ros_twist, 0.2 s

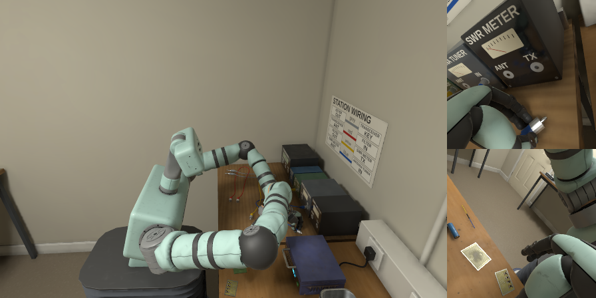R 422 -158 169, 6 -16 -98, -94 -34 0, 81, tips 13 -10 103, 18 89 104, 3 90 105. L 639 93 16, 12 -13 -98, -73 -68 0, 13, tips 14 -28 103, 20 -53 105, 5 -55 104. Base. Camera 321 -756 822, 0 91 -42, 100 -2 -4

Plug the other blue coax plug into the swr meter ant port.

right_twist: {linear: {x: 0.000, y: 0.000, z: 0.000}, angular: {x: 0.00, y: 0.00, z: 0.00}}
right_gripper: {position: 0.081}
right_thumb: {thumb_x: 0.000, thumb_y: 0.000, thumb_z: 0.000}
right_index: {index_x: 0.000, index_y: 0.000, index_z: 0.000}
right_middle: {middle_x: 0.000, middle_y: 0.000, middle_z: 0.000}
left_twist: {linear: {x: 0.001, y: 0.000, z: -0.017}, angular: {x: 0.00, y: 0.00, z: 0.00}}
left_gripper: {position: 0.022}
left_thumb: {thumb_x: 0.000, thumb_y: 0.000, thumb_z: 0.000}
left_index: {index_x: 0.000, index_y: 0.000, index_z: 0.000}
left_middle: {middle_x: 0.000, middle_y: 0.000, middle_z: 0.000}
cmd_vel: {linear: {x: 0.000, y: 0.000}, angular: {z: 0.00}}
